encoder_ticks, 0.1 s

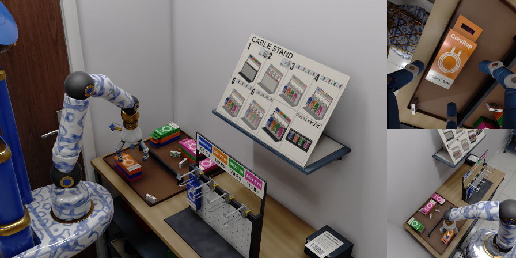R joints 22 10 41 126 -5 44 23, 390 106 115, 1 6 -100, 100 -2 1, 96, tips 0 -56 147, 49 28 147, -48 28 147. Torso joints 477. Base. Camera -404 -1342 1290, 51 67 -54, 79 -61 0
2298,2166,2510,3485,1986,2553,2314,96,0,-56,147,49,28,147,-48,28,147,477,0,0,2048

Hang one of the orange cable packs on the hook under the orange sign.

2234,2192,2506,3470,1911,2562,2404,96,0,-56,147,49,28,147,-48,28,147,477,0,0,2048
